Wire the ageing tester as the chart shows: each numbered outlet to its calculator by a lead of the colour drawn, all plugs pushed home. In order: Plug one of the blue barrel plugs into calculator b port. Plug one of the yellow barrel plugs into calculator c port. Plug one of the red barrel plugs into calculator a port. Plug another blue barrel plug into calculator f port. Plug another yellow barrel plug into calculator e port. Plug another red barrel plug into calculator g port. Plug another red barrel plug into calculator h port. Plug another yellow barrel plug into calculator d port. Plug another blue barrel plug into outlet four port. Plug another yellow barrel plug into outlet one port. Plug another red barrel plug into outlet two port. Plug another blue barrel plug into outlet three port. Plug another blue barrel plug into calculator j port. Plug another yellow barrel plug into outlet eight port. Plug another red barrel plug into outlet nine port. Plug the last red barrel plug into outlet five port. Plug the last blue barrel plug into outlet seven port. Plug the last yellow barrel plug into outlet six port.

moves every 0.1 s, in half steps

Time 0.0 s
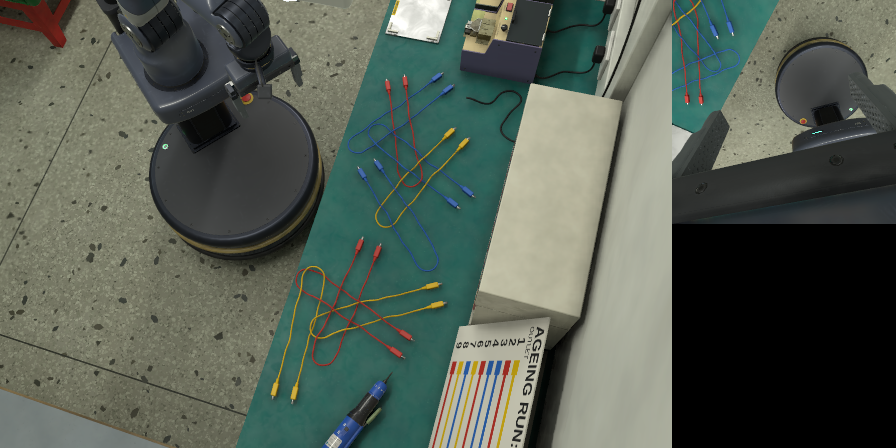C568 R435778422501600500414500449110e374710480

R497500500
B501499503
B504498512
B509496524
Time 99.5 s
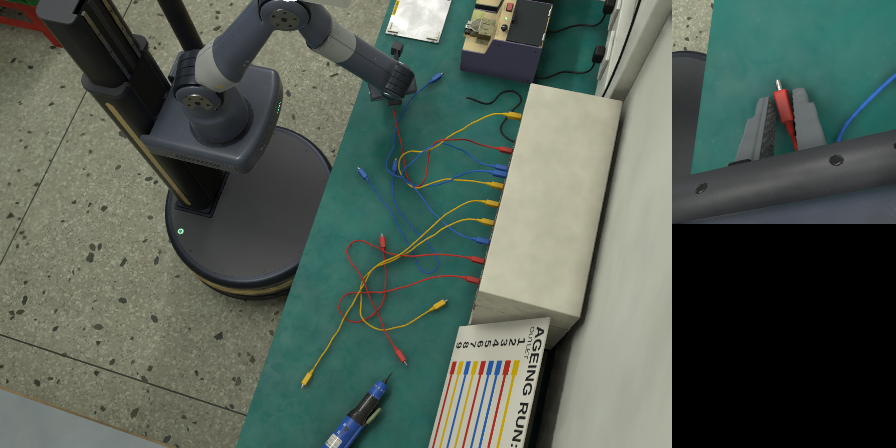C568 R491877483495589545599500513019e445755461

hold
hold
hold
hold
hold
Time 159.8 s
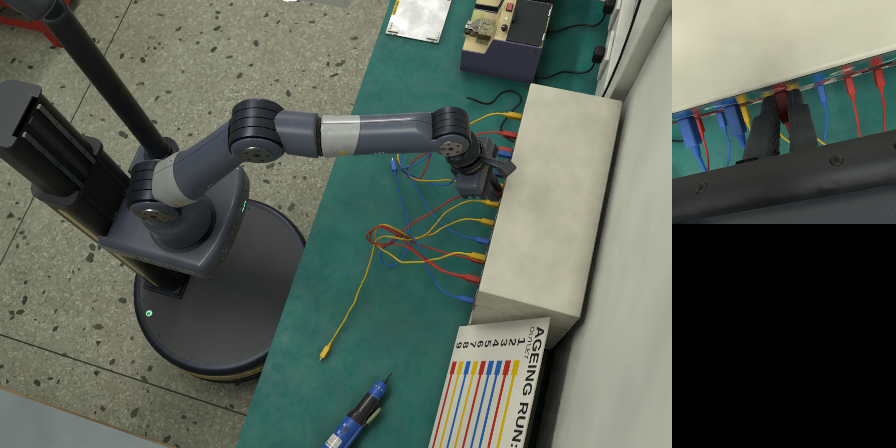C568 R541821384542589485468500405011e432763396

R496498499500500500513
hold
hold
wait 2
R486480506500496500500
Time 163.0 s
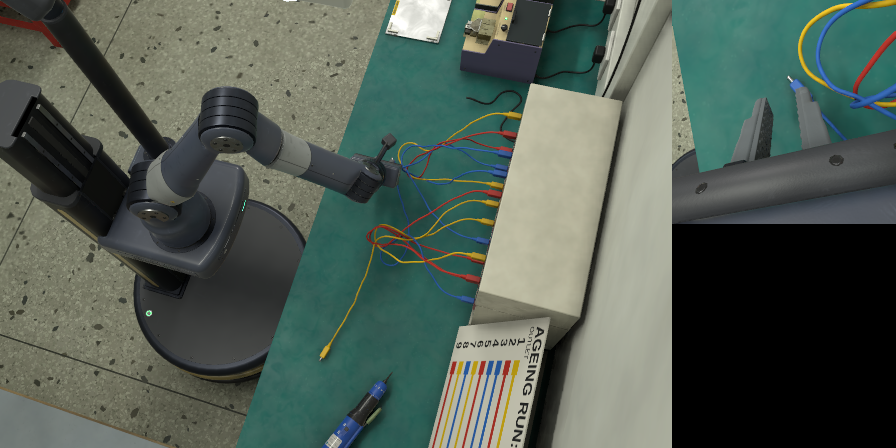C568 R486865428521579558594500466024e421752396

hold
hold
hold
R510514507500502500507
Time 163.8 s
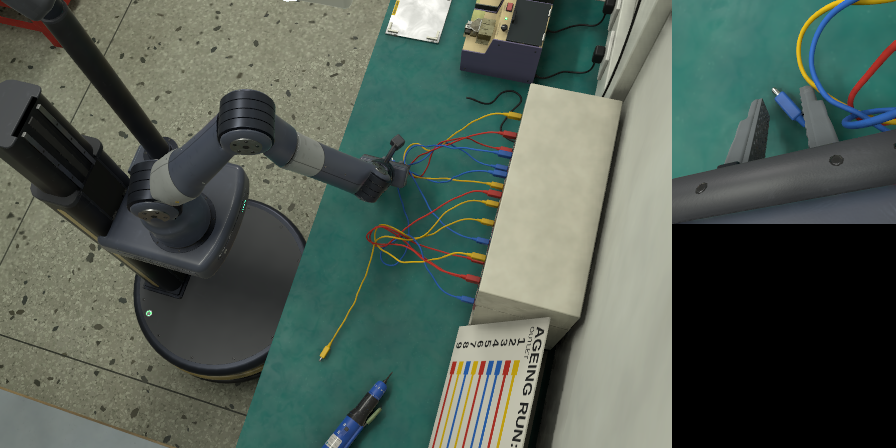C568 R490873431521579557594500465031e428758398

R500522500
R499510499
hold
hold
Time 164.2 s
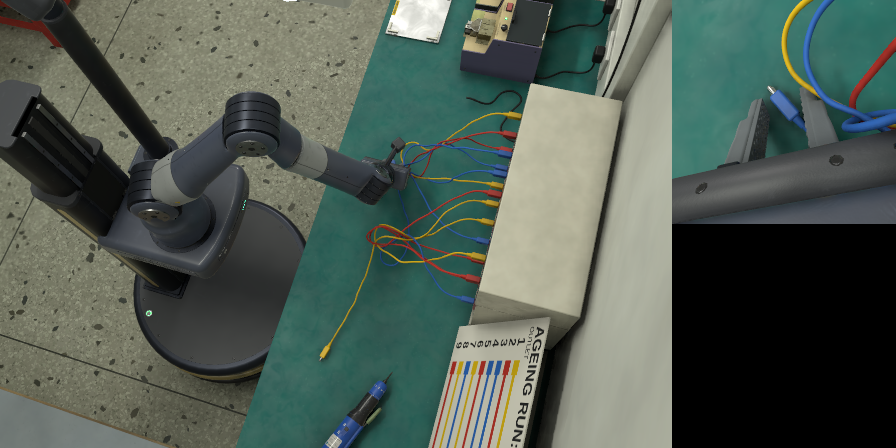C568 R491876431521579557594500465031e430760398

R497498500500502500469
hold
R499498499
hold
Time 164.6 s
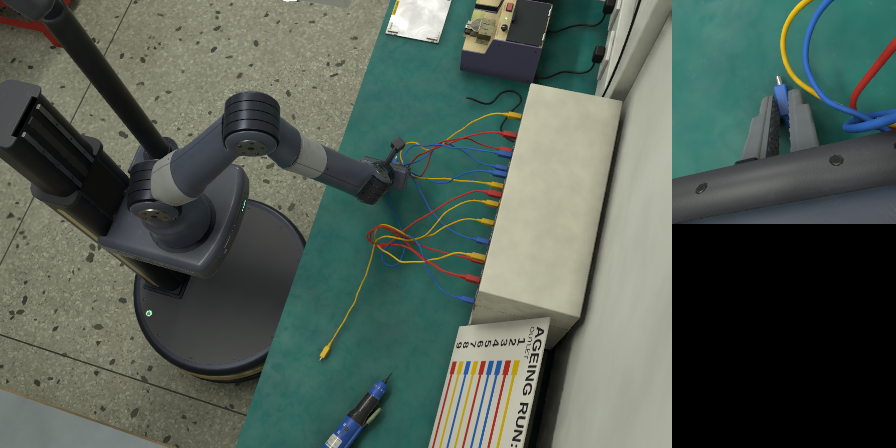C568 R491876431522579557593500464011e430760398

hold
hold
hold
hold
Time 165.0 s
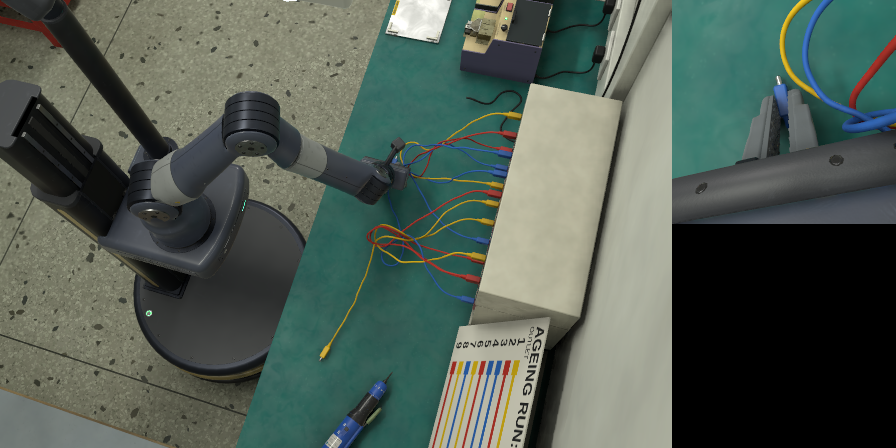C568 R491876431522579557593500464011e430760398

hold
hold
R500480500
R499464499
R482468490500506500500
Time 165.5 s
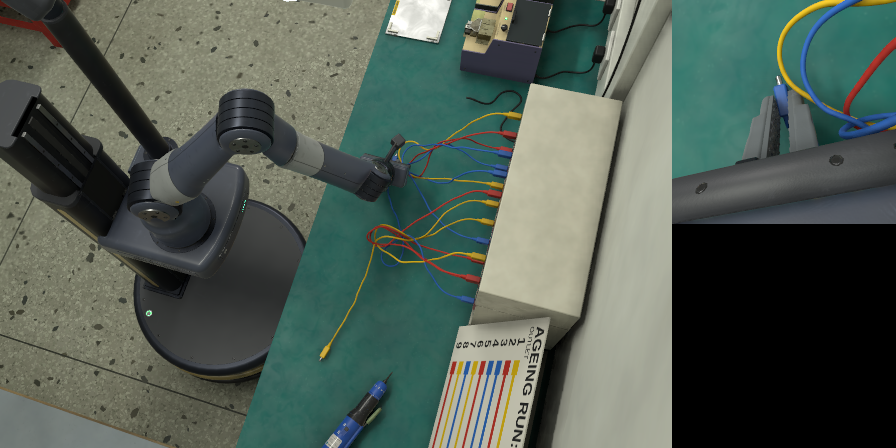C568 R491872431522579557593500464011e427758398

R463482480501512499500
R456484473501518499500
R457478469500522500500
R467456462500526500500
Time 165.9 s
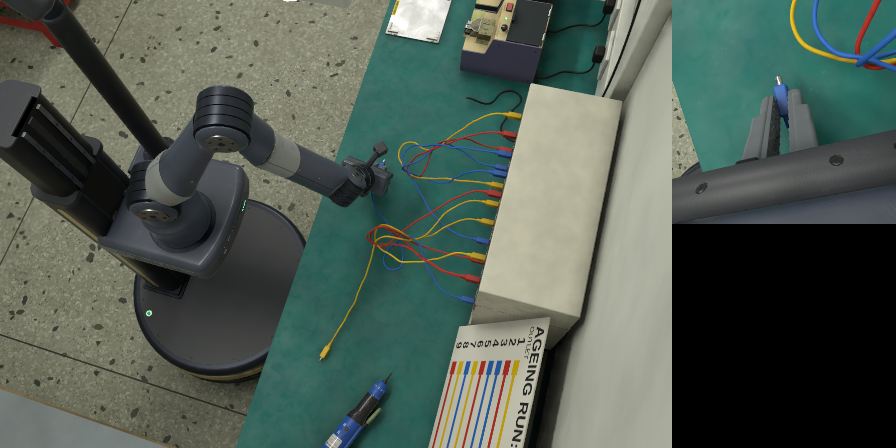C568 R482867424531579553587500450011e420751396

R477434458500530500500
R488420458499534501500
R501414459499536501500
R511412457500536500500
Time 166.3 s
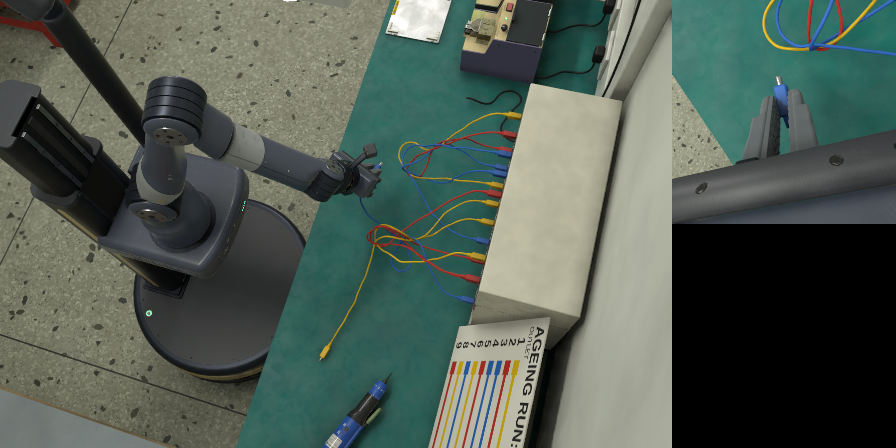C568 R480849415544579543571500429011e402740395

R518412456500536500500
R524412453500538500500
R529416453499538499500
R536422446499540499500
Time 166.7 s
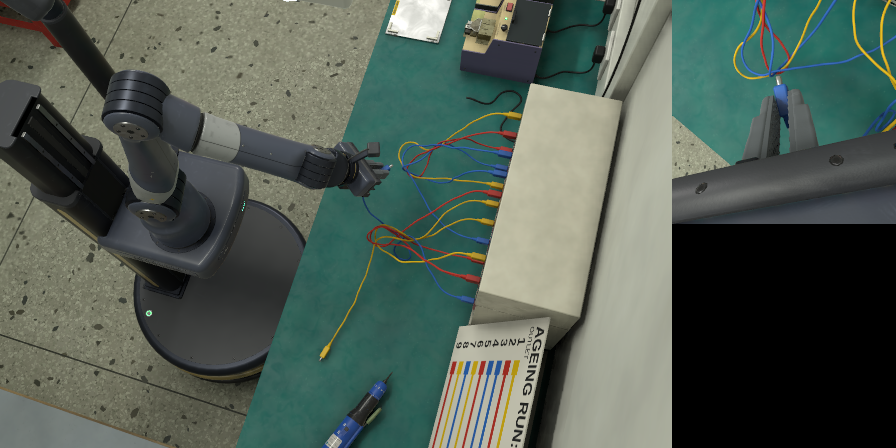C568 R486830405554579529548500412011e387735396

R542428440500540500500
R543438433500540500500
R543448425500540500500
R545460418500538500500
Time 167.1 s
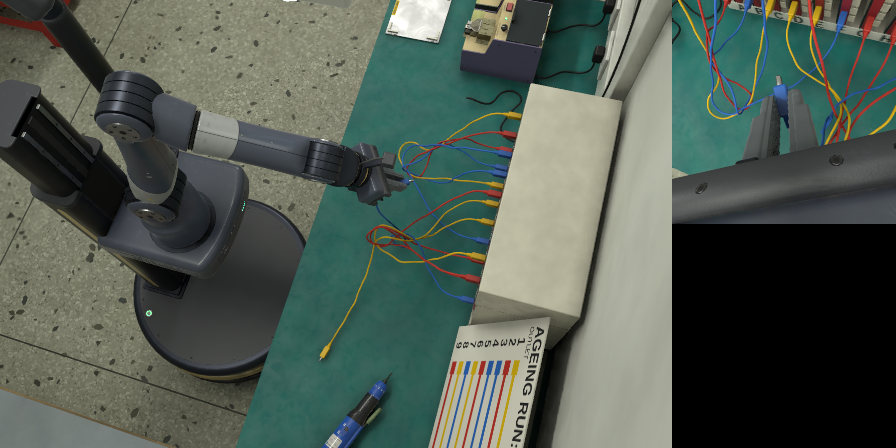C568 R496817389560579512519500402011e385734395

R546472413500538500500
R550488420500534500500
R553500426499530499500
R555508439499520499500
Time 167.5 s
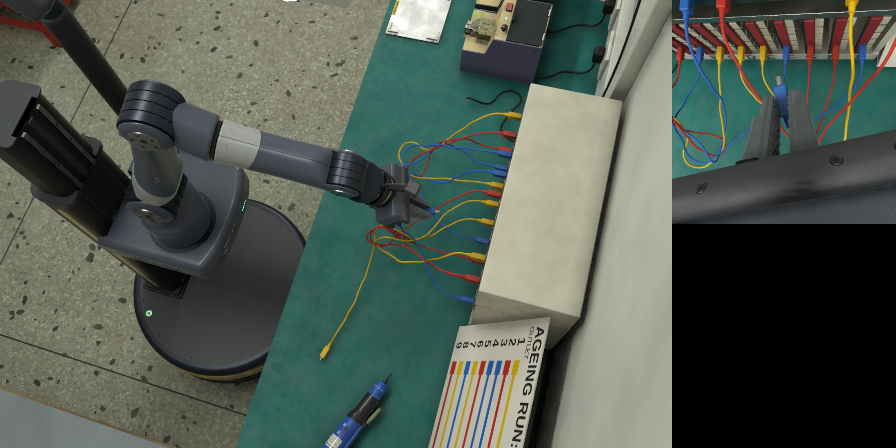C568 R507815372561579497496500400011e394737392

R551510452499512499500
R545512469500514500500
R542510483500520500500
R547512490499528499500
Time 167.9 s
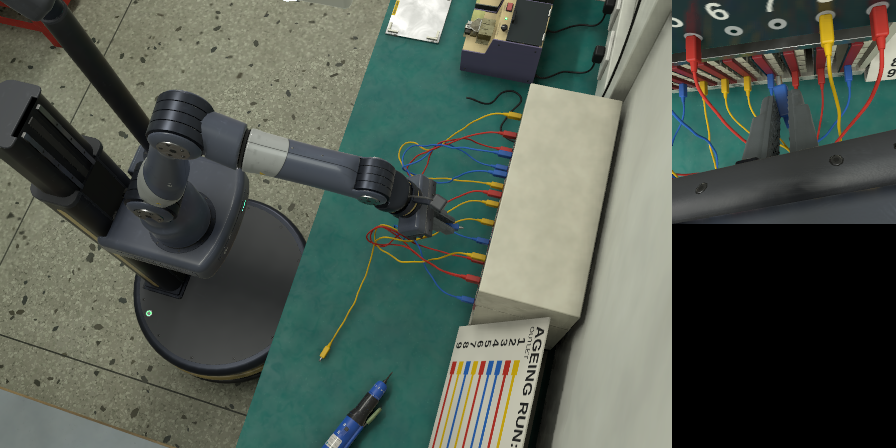C568 R517818366560579491485500401011e404742389

R548514491499532499500
R544514490500524500500
R537510488501512499500
R520504494
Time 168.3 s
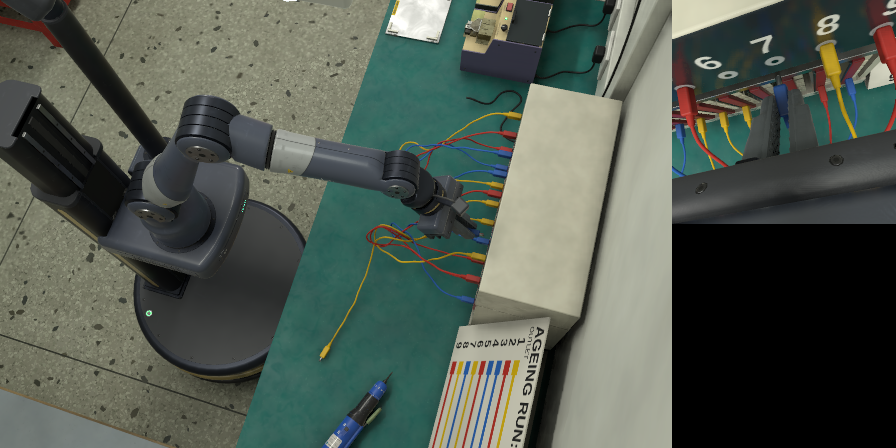C568 R528821364558579481468500405011e414747389

R504500499499500499500
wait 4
R496498499
hold
hold
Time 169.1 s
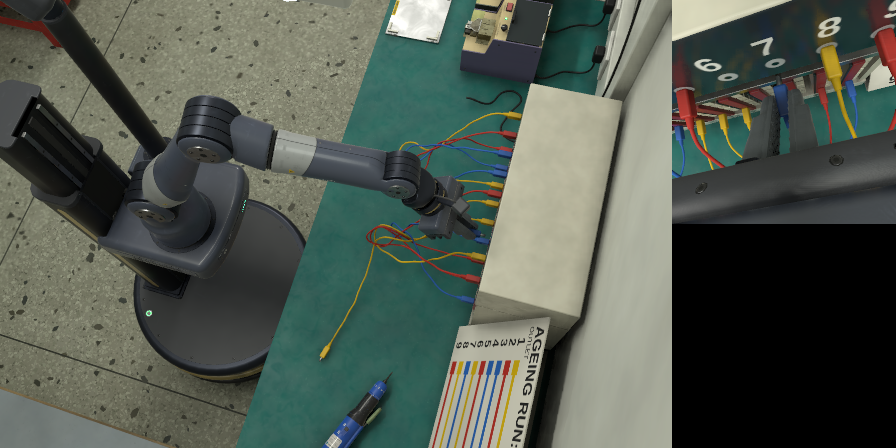C568 R528821364558579480468500405011e415748389

hold
R504498499
R511498494
R514498491
R514500491
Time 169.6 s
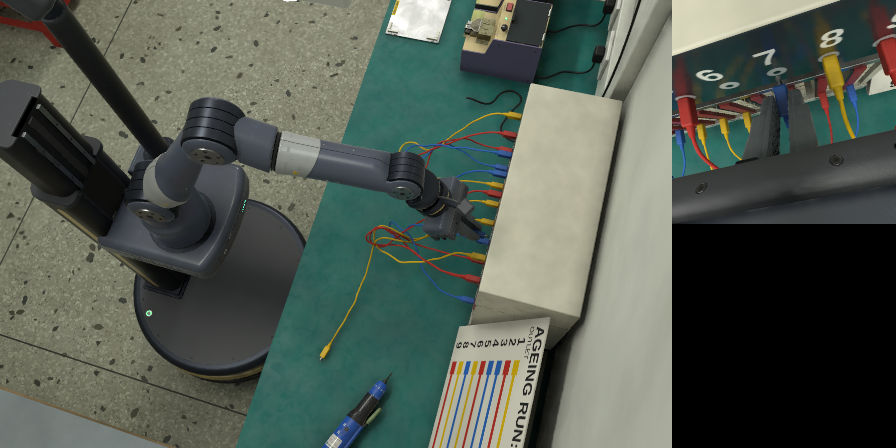C568 R529821363558579480468500405011e416749389

R514498494
R516498493
R518500493
R520500491
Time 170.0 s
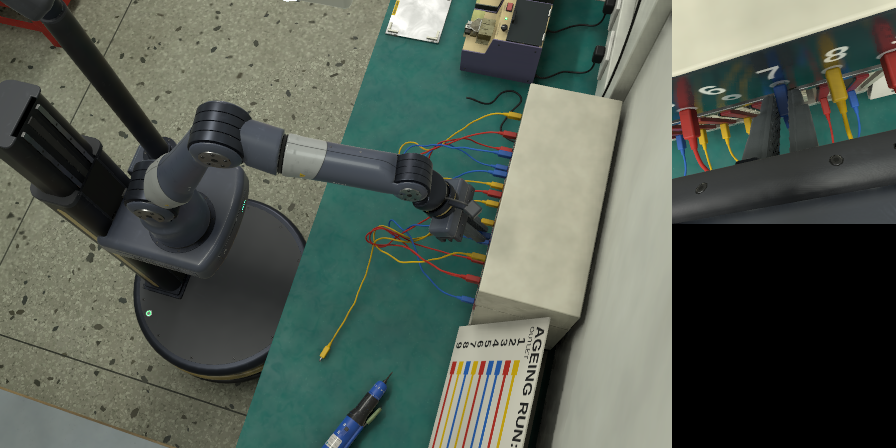C568 R533821362558579480468500405011e419751388

R516500493
hold
hold
R504500496
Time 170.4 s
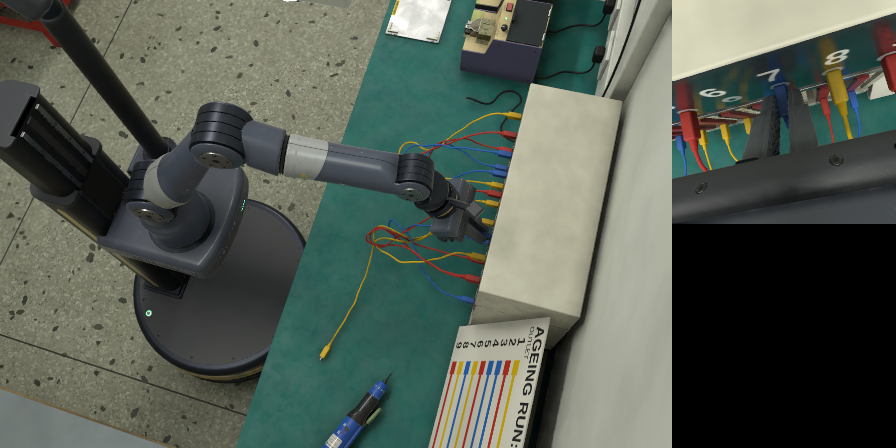C568 R533821362557580480468500405011e420752388

R496500499
R494500500
hold
hold
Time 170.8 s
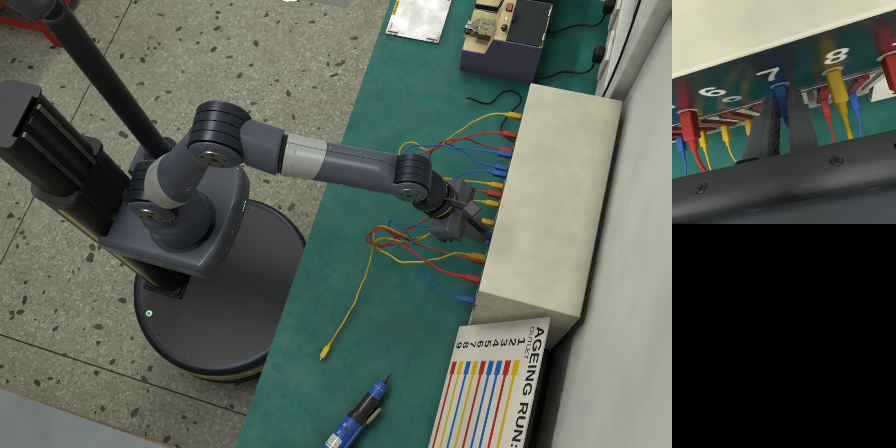C568 R533821362559579480468500405011e418751388

R496498499500500500515
R496498499500500500513
R497498500
hold
hold
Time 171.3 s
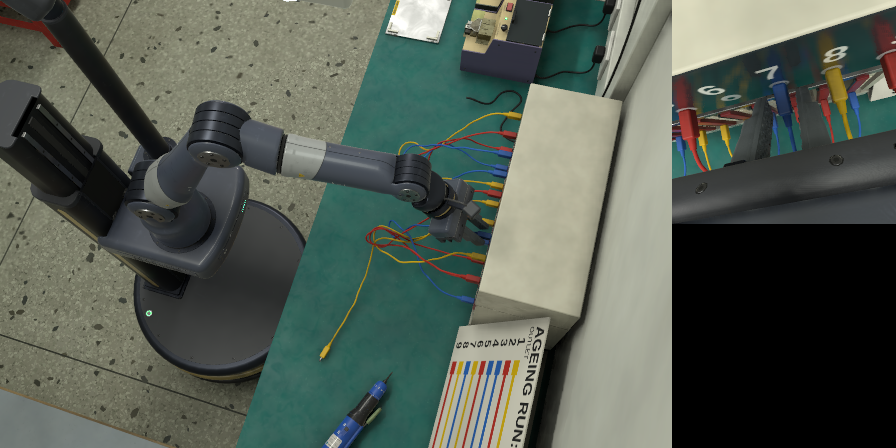C568 R532821362559579480468500405024e418751388

hold
R480482500501504501500
R462466502501508501500
R448464496501514501500
R442478488503522503500
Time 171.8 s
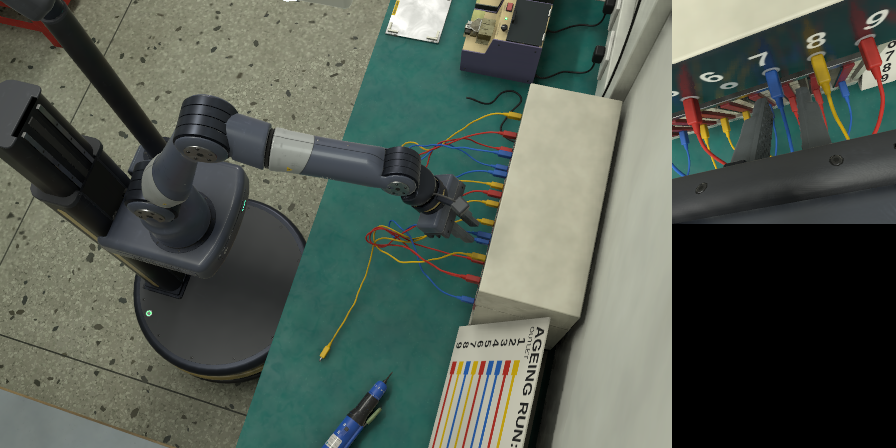C568 R525816362557579477462500407024e412746390

R431494476506532506500
R422510468506540506500
R419524462506544506500
R419536460507546507500
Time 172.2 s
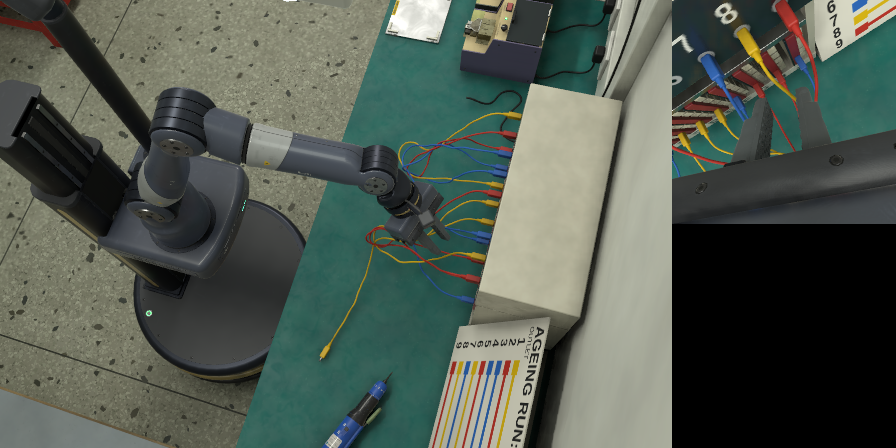C568 R509818356545583466438502422024e405742390

R423544458506546506500
R425546459506546506500
R426548458506546506500
R425550457504548504500
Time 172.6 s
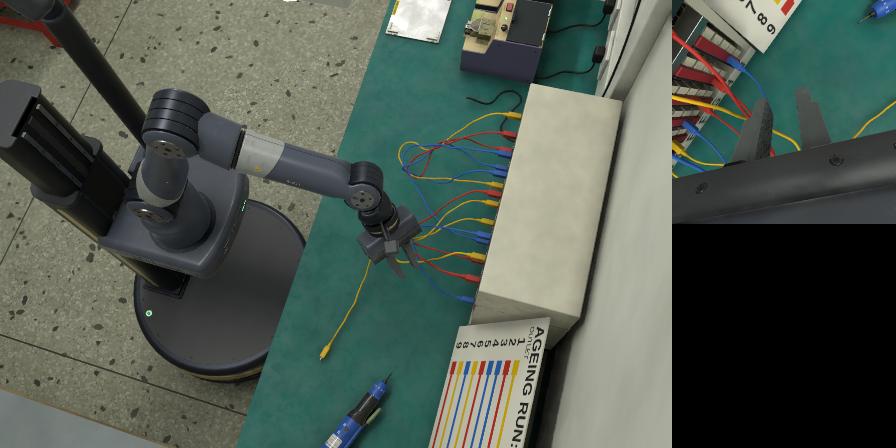C568 R493828346528586457415502448024e403741389

R429550458506548503500
R429550458506548503500
R428550459503548503500
R429550461503548503500
